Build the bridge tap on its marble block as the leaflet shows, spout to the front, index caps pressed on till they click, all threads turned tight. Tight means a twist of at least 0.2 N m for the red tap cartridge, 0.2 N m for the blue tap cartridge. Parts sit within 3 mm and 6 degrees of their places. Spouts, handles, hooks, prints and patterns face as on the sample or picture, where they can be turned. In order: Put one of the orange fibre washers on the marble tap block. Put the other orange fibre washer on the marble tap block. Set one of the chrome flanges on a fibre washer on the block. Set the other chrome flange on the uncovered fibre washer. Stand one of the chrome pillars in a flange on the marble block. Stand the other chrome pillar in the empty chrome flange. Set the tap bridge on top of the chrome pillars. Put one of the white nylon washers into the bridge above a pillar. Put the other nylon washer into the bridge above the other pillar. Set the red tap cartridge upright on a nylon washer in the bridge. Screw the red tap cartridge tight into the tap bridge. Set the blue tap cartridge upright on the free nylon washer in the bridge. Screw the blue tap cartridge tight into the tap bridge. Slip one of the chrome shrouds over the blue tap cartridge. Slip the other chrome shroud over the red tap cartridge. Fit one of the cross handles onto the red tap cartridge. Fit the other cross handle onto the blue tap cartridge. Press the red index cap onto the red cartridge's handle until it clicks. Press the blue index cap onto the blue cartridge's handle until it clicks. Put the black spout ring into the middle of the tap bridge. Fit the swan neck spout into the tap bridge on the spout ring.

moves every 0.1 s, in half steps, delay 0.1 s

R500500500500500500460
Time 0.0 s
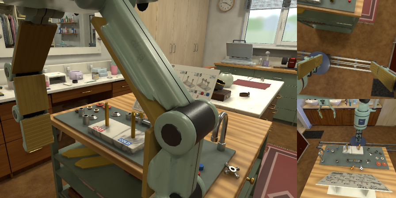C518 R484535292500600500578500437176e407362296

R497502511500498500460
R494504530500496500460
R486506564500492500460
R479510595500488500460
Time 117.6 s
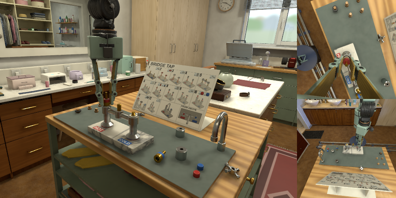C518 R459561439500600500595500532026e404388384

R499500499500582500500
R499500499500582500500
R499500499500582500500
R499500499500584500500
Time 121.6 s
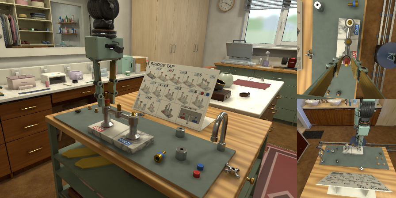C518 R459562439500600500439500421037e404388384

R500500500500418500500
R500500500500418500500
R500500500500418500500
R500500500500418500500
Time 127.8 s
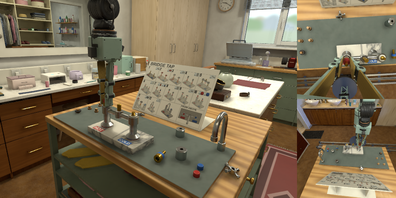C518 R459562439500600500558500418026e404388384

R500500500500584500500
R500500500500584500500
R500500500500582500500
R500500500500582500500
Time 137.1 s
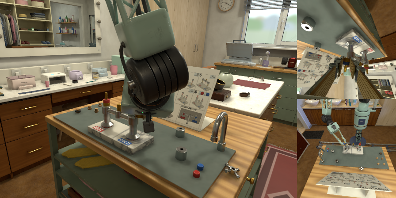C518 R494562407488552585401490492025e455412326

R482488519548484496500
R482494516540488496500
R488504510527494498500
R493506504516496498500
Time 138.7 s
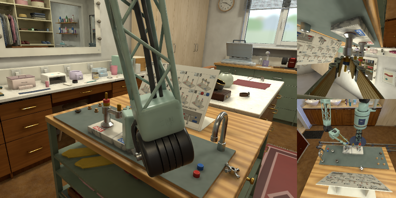C518 R489563411477517596403500477025e469438324

R499502499
R499502499497500500516
hold
hold
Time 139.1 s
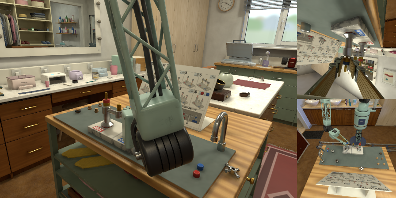C518 R489563411477517596403500477025e469437324

hold
hold
hold
R501500501500498500500
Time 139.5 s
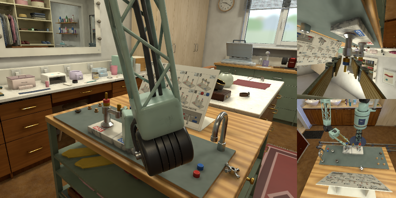C518 R489563411477518596403500477041e469437324

R503498500496492499500
R504498501489482495500
R503494503480468492500
R503494506471456489500
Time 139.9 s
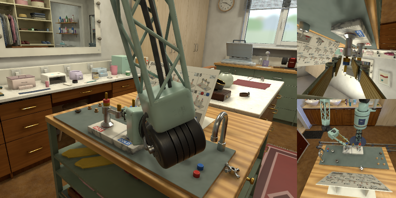C518 R489563411469523592405501468041e468436325

R504496507466450484500
R504496507465448478500
R504496507470448474500
R503496508471448473500
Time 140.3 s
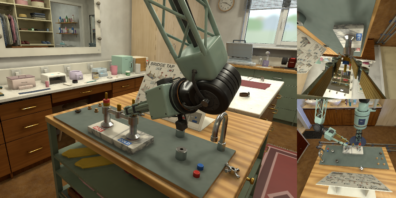C518 R490562412444547568423500436041e465432335

R502496510475448471500
R499496510478446468500
R499496507479446467500
R497496509482446464500
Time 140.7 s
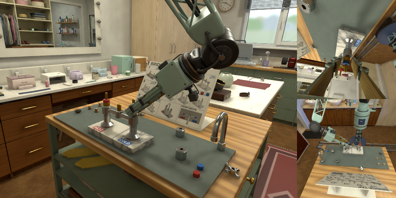C518 R491561414436569535453501412041e459429350

R496498507485446464500
R495498506489446462500
R495498506493446461500
R493496504496446460500
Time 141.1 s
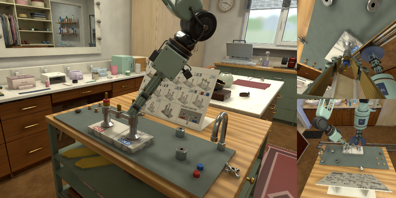C518 R490561415449586507489502401041e449422364

R492496503500446459500
R493498502505446460500
R493496502509446462500
R494498500510448463500
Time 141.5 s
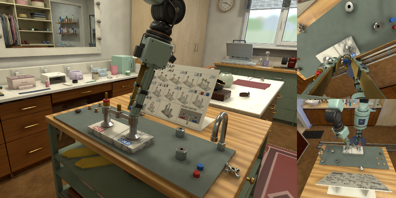C518 R489560415474596495528502404041e435407371

R493498499512454467500
R494498500512462473500
R497498500508472483500
R499498499504484490475
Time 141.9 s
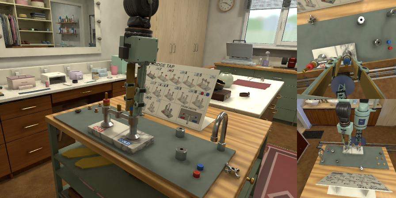C518 R488560415497600499557501418041e423393370

R499500499503492494500
R499500499501498499500
hold
hold
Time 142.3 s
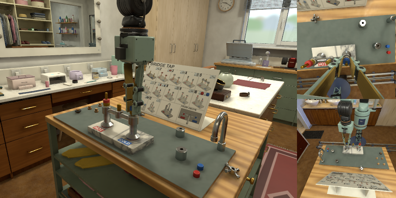C518 R488560415500600501562500421026e420390369

hold
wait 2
R501500501500536500500
R501500501500570500500
R501502501500584500500
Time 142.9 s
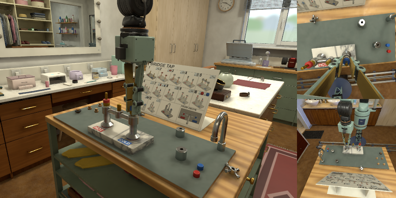C518 R488560415500600500554500416025e420390369

R501502501500584500500
R501502501500584500500
R501502501500584500500
R501502501500582500500
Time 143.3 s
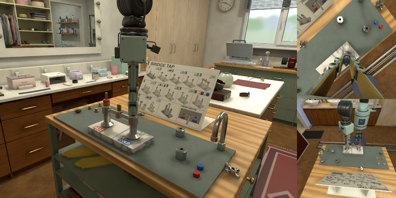C518 R488560415500600500495500400025e420390369

R501502501500582500500
R500502500500582500500
R500502500500582500500
R500502500500582500500
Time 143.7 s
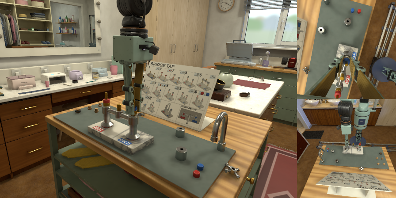C518 R488560415500600500439500420025e420390369

R500502500500582500500
R500502500500582500500
R500502500500580500500
R500502500500580500500
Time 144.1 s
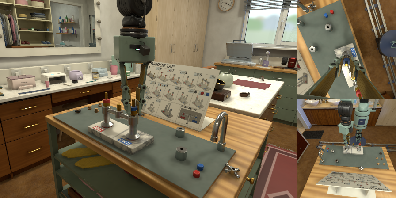C518 R488560415500600500405500469025e420391369

R500502500500580500500
R500502500500580500500
R500502500500582500500
R500502500500584500500
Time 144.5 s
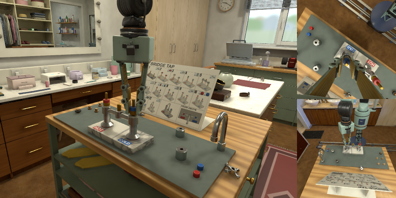C518 R488560415500600500404500528025e420391369

R499502499500570500512
R499502499500538500500
R499502499500512500500
hold
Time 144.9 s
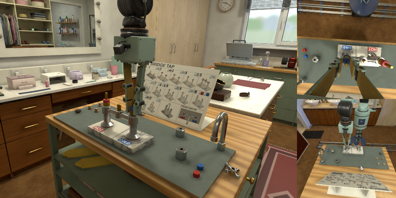C518 R488560415500600499428500569028e420391369

hold
hold
R501500501500486500500
R501500501500456500500
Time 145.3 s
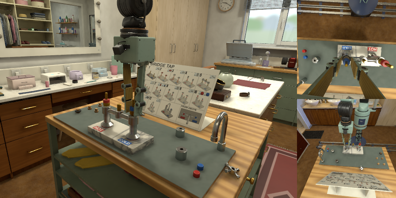C518 R488560415500600500428500569038e420391369

R500500500500428500500
R500500500500418500500
R500500500500418500500
R500500500500418500500
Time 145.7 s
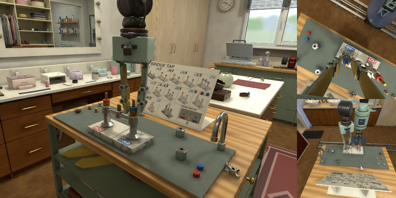C518 R488560415500600500403500525037e420391369

R500500500500418500500
R500500500500420500500
R500500500500420500500
R500500500500420500500
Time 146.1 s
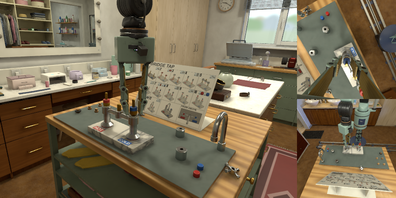C518 R488561415501600500406500465037e420391369

R500500500500420500500
R500500500500420500500
R500500500500418500500
R500500500500420500500
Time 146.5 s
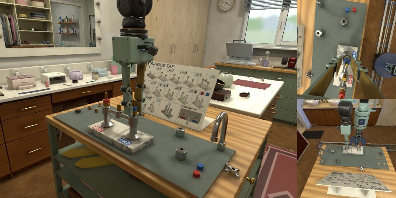C518 R488560415501600500442501418037e420391369

R500500500499420501500
R499500499499420501500
R500500500500418500500
R500500500500418500500
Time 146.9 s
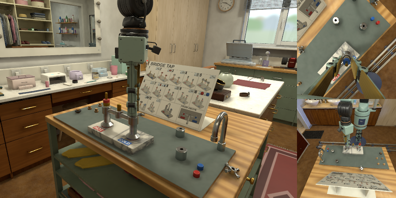C518 R488560415500600500499500400037e420391369

R500500500500416500500
R500500500500416500500
R500500500500416500500
R500500500500416500500
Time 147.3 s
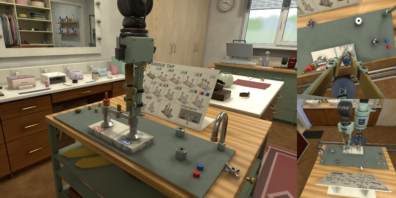C518 R488560415500600500551500414037e420391369

R500500500500416500500
R500500500500418500500
R500500500500416500500
R500500500500416500500
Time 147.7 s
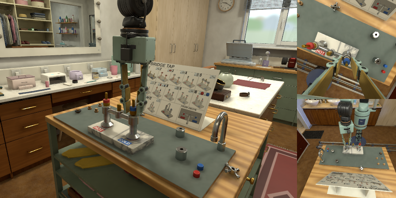C518 R488560415500600500594500467037e420391369

R500500500500416500500
R500500500500416500500
R500500500500416500500
R500500500500416500500
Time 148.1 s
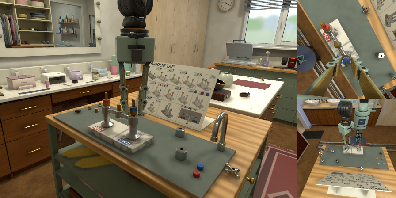C518 R488560415500600500596500529037e420391369

R500500500500416500500
R500500500500418500500
R500500500500416500500
R500500500500416500500
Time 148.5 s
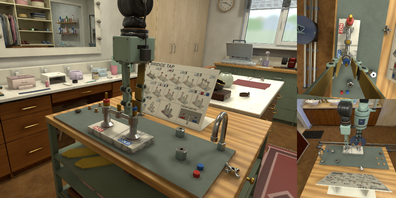C518 R488560415500600500561500579037e420391369

R500500500500416500500
R500500500500416500500
R500500500500416500500
R500500500500416500500
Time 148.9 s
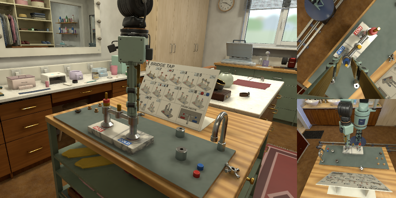C518 R488560415500600500503500600037e420391369

R500500500500430500500
R500500500500462500500
hold
hold
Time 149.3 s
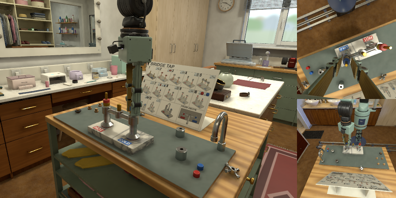C518 R488560415500600500463500593037e420391369

R500500500500500500479
hold
hold
hold
hold
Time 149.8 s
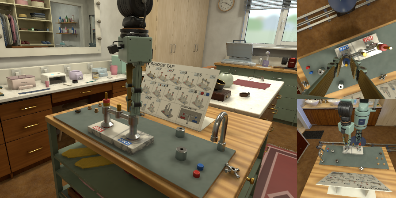C518 R488560415500600500463500593026e420391369

hold
hold
hold
R500500500500536500500
R500500500500570500500
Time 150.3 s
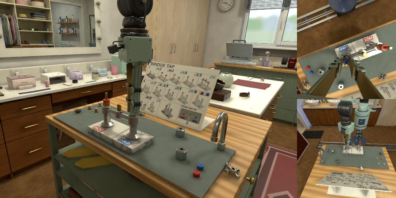C518 R488560415500600500463500593025e420391369

R500500500500584500500
R500500500500584500500
R500500500500584500500
R500500500500584500500
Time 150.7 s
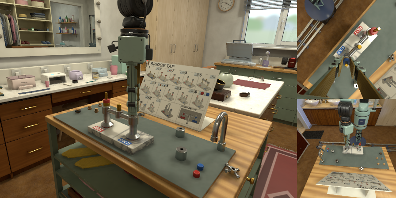C518 R488560415500600500518500598025e420391369

R499500501500584500500
R499500501500584500500
R500500500500582500500
R500500500500582500500
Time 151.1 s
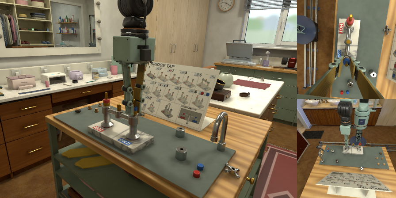C518 R488560415500600500573500569025e421391369

R500500500500584500500
R499500501500584500500
R499500501500584500500
R500500500500584500500
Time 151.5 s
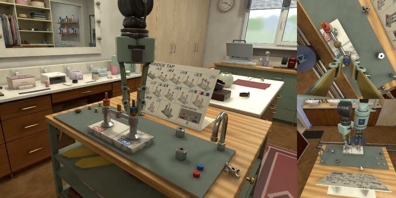C518 R488561415500600500599500514025e421391369

R500500500500584500500
R500500500500584500500
R499500501500584500500
R499500501500584500500
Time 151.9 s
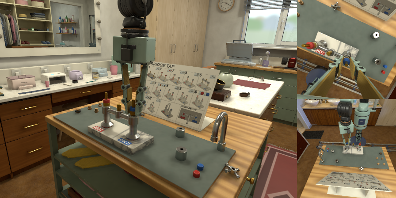C518 R488561415500600500592500461025e421391369

R499500501500584500500
R500500500500584500500
R500500500500584500500
R500500500500584500500
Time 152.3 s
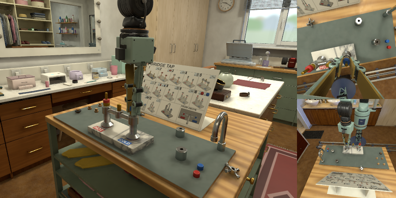C518 R488561415500600500545500411025e421391369

R499500501500584500500
R499500501500584500500
R499500501500582500500
R500500500500584500500
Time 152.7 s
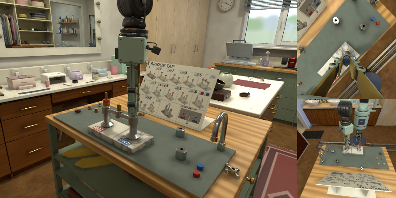C518 R488561415500600500484500401025e420391369

R500500500500584500500
R500500500500584500500
R499500501500584500500
R499500501500584500500
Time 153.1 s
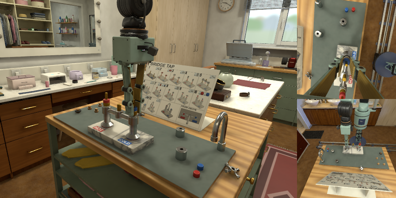C518 R488561415500600500429500429025e420391369

R499500501500584500500
R500500500500584500500
R500500500501582501500
R500500500500582500500
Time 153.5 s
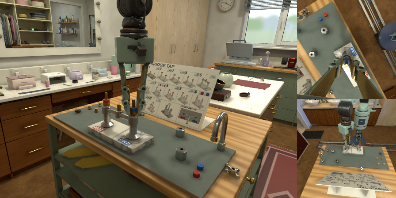C518 R488561415500600500401500484025e420391369

R500500500500584500500
R499500501500584500500
R500500500500584500500
R499500501500566500511
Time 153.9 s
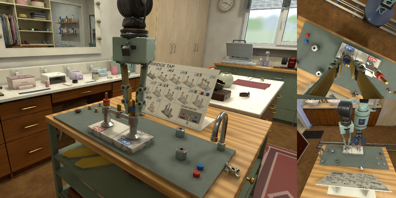C518 R488561415500600500410500544025e420391369

R500500500500532500500
hold
hold
hold
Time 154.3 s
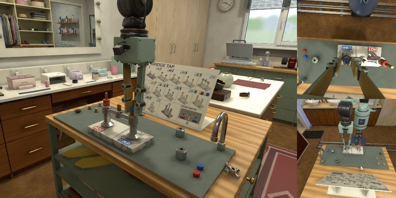C518 R488561415500600499428501569037e420391369

hold
R500500500500466500500
R500500500500432500500
R500500500500416500500
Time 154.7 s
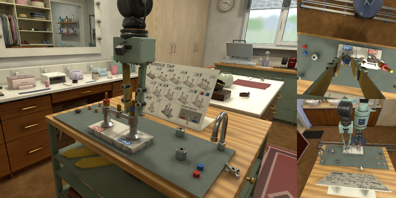C518 R488561415500600499417500556037e420391369

R500500500500416500500
R500500500500418500500
R500500500501420501500
R500500500501420501500
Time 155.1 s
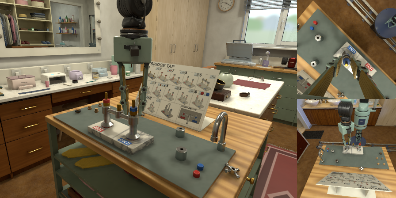C518 R488561415500600500400500498037e420391369

R500500500500420500500
R500500500500420500500
R500500500500420500500
R500500500500420500500
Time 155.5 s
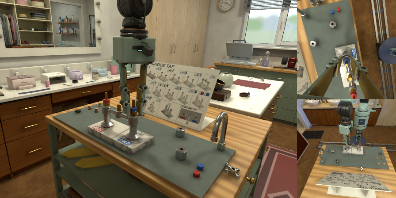C518 R488561415500600500419500442037e420391369

R500500500500418500500
R500500500500418500500
R500500500500420500500
R500500500500420500500
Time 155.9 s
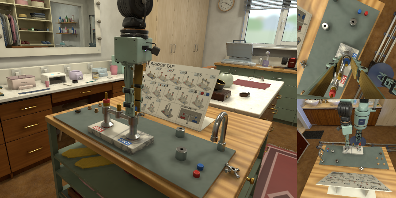C518 R488561415500600500466500406037e421391369

R500500500500420500500
R500500500500418500500
R500500500500416500500
R500500500500416500500
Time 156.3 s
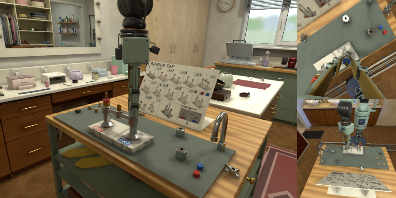C518 R488561415500600500526500403037e421391369

R500500500500416500500
R500500500500416500500
R500500500500416500500
R500500500500416500500
